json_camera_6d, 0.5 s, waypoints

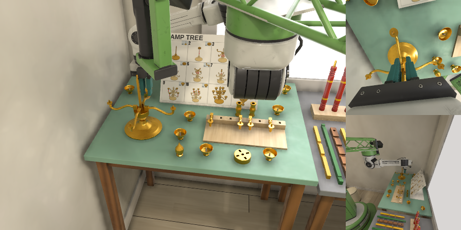R -101 -91 1195, 3 84 55, 98 8 -18, 17. Base. Camera 765, -4 -81 -59
{"arm": {"position": [-0.101, -0.091, 1.195], "rotation": [0.198, -0.540, 0.818, 0.980, 0.081, -0.184], "gripper": 0.017}, "base": [0.000, 0.000, 0.000]}

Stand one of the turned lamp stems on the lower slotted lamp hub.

{"arm": {"position": [0.028, -0.102, 1.184], "rotation": [0.202, -0.649, 0.733, 0.978, 0.086, -0.192], "gripper": 0.031}, "base": [0.000, 0.000, 0.000]}
